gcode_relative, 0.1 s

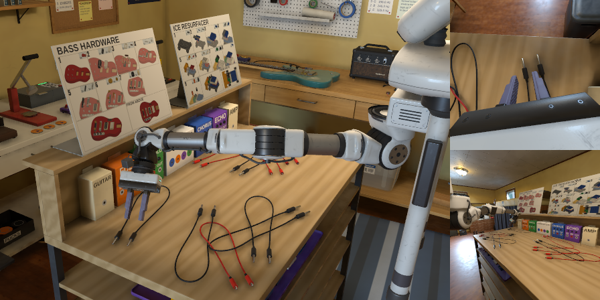R 815 434 912, -19 57 -80, 95 32 0, 30. Base. Camera 67 1304 1600, 43 -81 -39, -87 -48 3

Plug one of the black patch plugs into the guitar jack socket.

G91 G1 X-1.6 Y5.8 Z-8.1 A-0.4 B-0.1 C0.5 S29.9
